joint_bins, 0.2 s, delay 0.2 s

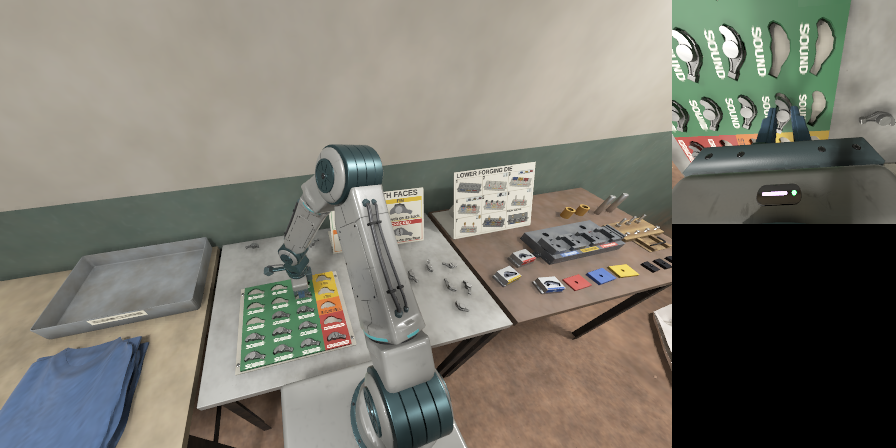R joints -2 43 21 119 -37 24 141, 470 144 42, 0 0 -100, 100 2 0, 19. Torso joints 572. Base. Camera 4 130 788, 71 -18 -68, -24 -97 0

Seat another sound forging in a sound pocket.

126 131 125 127 127 125 130 1 128 128 128 128
